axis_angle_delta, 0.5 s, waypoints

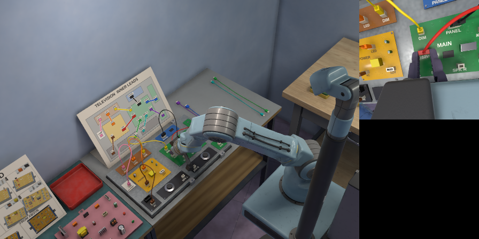R 564 208 70, 61 1 -79, 0 -100 -1, 20. Base. Camera -267 877 1343, 53 -46 -71, -71 -70 -7

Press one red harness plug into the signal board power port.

position: -0.1 0.1 -1.0; rotation: -0.97 0.00 -0.23 0.8; gripper: 0.0
